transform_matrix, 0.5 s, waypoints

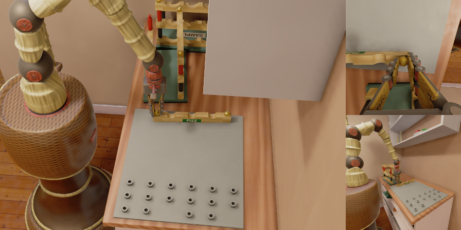R 449 128 72, 2 0 -100, -98 -22 -2, 20. Base. Camera 780 -1079 1484, -14 64 -76, 98 21 -1
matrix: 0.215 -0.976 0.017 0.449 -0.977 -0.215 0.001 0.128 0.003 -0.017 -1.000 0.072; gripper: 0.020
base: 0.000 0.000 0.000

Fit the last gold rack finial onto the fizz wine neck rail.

matrix: 0.215 -0.977 0.009 0.445 -0.977 -0.215 -0.001 0.127 0.003 -0.008 -1.000 0.056; gripper: 0.000
